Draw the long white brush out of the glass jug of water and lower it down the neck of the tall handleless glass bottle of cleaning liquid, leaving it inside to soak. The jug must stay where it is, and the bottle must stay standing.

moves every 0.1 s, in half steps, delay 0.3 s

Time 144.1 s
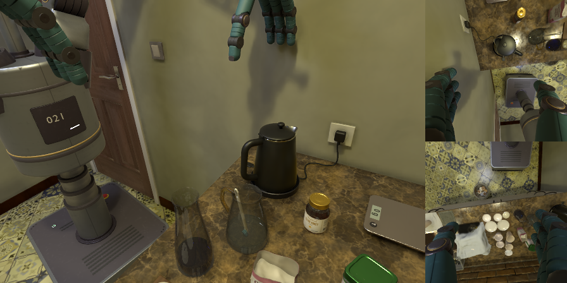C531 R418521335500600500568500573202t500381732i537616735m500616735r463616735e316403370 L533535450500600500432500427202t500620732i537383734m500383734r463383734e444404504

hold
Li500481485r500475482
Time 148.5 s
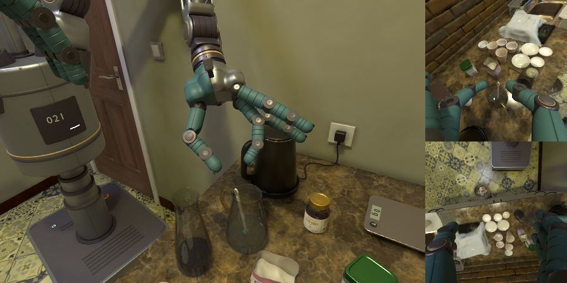C531 R418521335500600500568500573202t500381732i537616735m500616735r463616735e316403370 L505580369517566427402518494047t500540732i537335706m500464734r463335706e470437502

L503542483t500496500i500499499r500499499
L504534488m500503501
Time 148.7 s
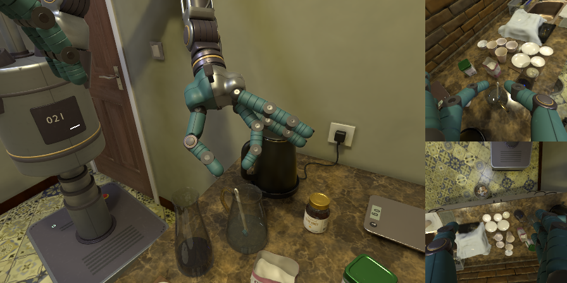C531 R418521335500600500568500573202t500381732i537616735m500616735r463616735e316403370 L505583368517566427402518494041t500536732i537336706m500467734r463336706e471439501

L502524492t500496500
L501516494t500498500i500501501m500504499r500501501
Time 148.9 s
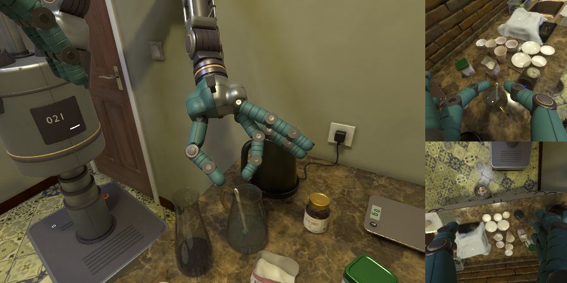C531 R418521335500600500568500573202t500381732i537616735m500616735r463616735e316403370 L506589365516566426402517494036t500535731i537338708m500471734r463338708e473444499

L498506497500498500500t500492498i500507506m500513496r500507506
Lt500499500i500500501m500500501r500500501
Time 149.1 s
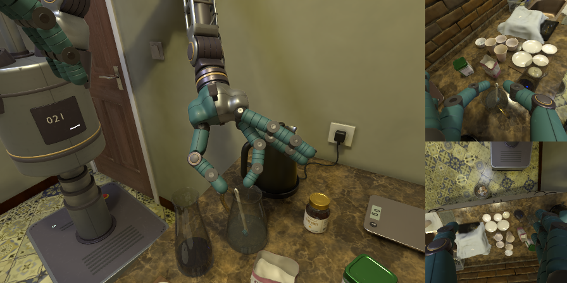C531 R418521335500600500568500573202t500381732i537616735m500616735r463616735e316403370 L506593364516566426402517494032t500533731i537336706m500472734r463336706e474447497

Lt500498500i500500501m500503500r500500501
L498496501t500501501i500497497m500493502r500497497
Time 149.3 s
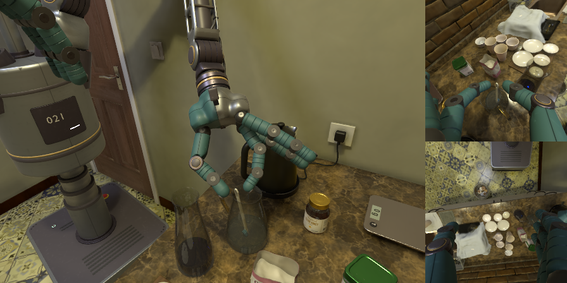C531 R418521335500600500568500573202t500381732i537616735m500616735r463616735e316403371 L507594364516566426402517494028t500531731i537336707m500474734r463336707e475449496

Lt500499501m500502501
Lt500497501m500503501
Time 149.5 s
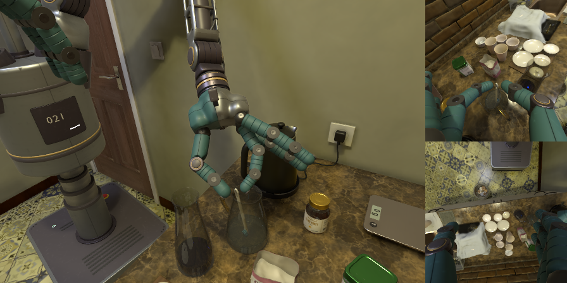C531 R418521335500600500568500573202t500381732i537616735m500616735r463616735e316403371 L507594363516565426402517493022t500528731i537338708m500478733r463338708e475449495

Lt500496500
Lt500495500m500506500
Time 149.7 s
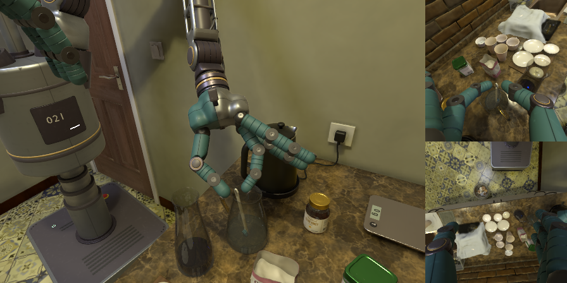C531 R418521335500600500568500573202t500381732i537616735m500616735r463616735e316403370 L507594363516565426402517493025t500529731i537339709m500476734r463339709e474449495

Lt500495500m500506500
Lt500495500m500506500
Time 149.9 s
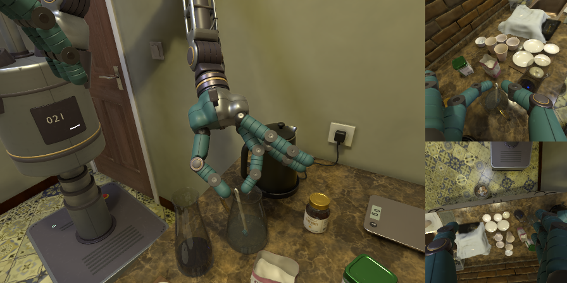C531 R418521335500600500568500573202t500381732i537616735m500616735r463616735e316403370 L507594363516566426402517493020t500527732i537342712m500479735r463342712e474449495

Lt500495500m500506499
Lt500495500m500506500
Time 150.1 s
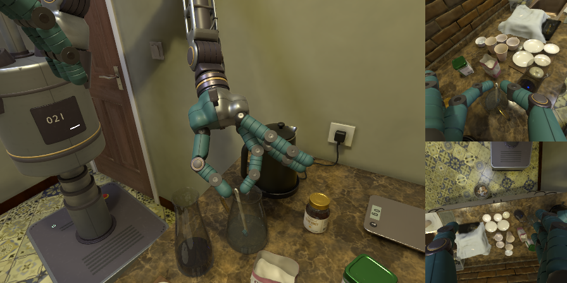C531 R418521335500600500568500573202t500381732i537616735m500616735r463616735e316403370 L507594363516566426402517493015t500525732i537343713m500482735r463343713e474449495

Lt500495500m500505500
Lt500499499m500503498
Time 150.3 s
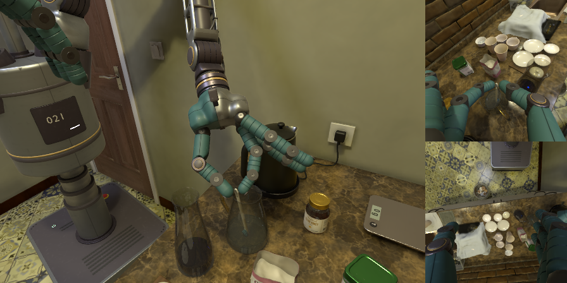C531 R418521335500600500568500573202t500381732i537616735m500616735r463616735e316403370 L507594363516566426402517493008t500522732i537343713m500485735r463343713e474449495

Lt500496498i500497497m500508496r500497497
Lt500493496i500503502m500513493r500503502
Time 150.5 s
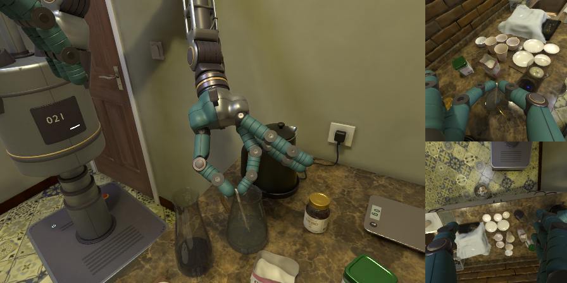C531 R418521335500600500568500573202t500381732i537616735m500616735r463616735e316403370 L507594363516566426402517493003t500519732i537343713m500488735r463343713e474449494

Lt500492497i500507505m500513494r500507505
Lt500491497i500507505m500514494r500507505
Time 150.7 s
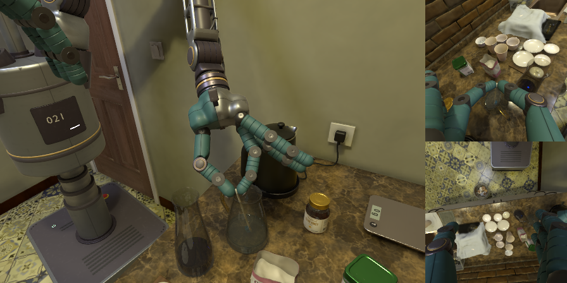C531 R418521335500600500568500573202t500381732i537616735m500616735r463616735e316403370 L507594363516566426402517493001t500518732i537343713m500489734r463343713e474449495

Li500504503r500504503
Li500501500r500501500
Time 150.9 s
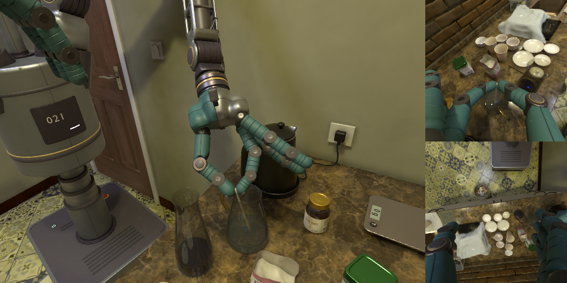C531 R418521335500600500568500573202t500381732i537616735m500616735r463616735e316403370 L507594363516566426402517493000t500517731i537349718m500490733r463349718e474449495

Li500499499r500499499
hold
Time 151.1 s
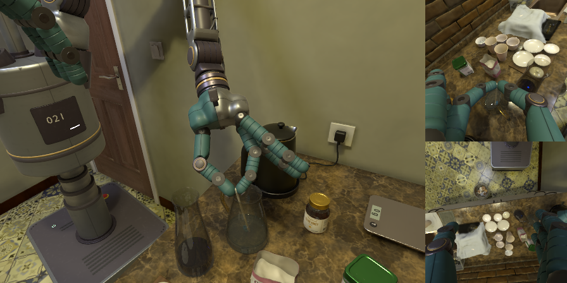C531 R418521335500600500568500573202t500381732i537616735m500616735r463616735e316403370 L507594363516566426402517493000t500517731i537357724m500490734r463357724e474449495

hold
hold
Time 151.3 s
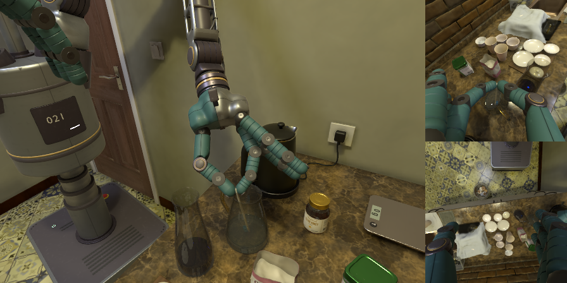C531 R418521335500600500568500573202t500381732i537616735m500616735r463616735e316403370 L507594363516566426402517493000t500517731i537361726m500490734r463361726e474449495

L498494501
hold
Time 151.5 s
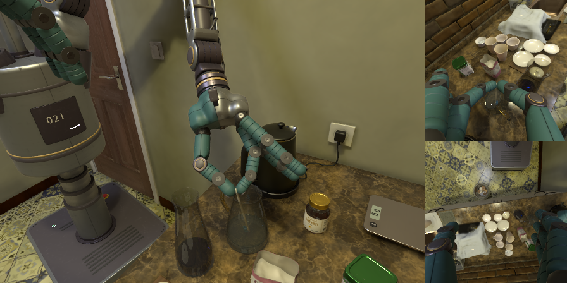C531 R418521335500600500568500573202t500381732i537616735m500616735r463616735e316403370 L507594363516566426402517493000t500517731i537363727m500490734r463363727e474449495

hold
L497494502
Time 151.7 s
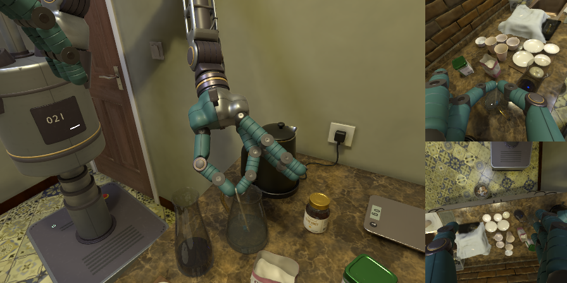C531 R418521335500600500568500573202t500381732i537616735m500616735r463616735e316403370 L507594363516566426402517493000t500517731i537363727m500490734r463363727e474449495

L497484502498500501500
L499468503
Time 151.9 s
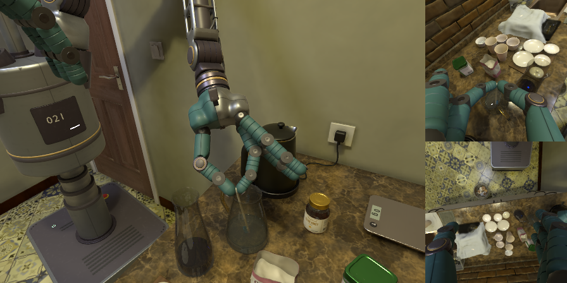C531 R418521335500600500568500573202t500381732i537616735m500616735r463616735e316403370 L507594363516566426402517493000t500517731i537363727m500490734r463363727e474449495

L503442508495502503500
L506422508491502508500
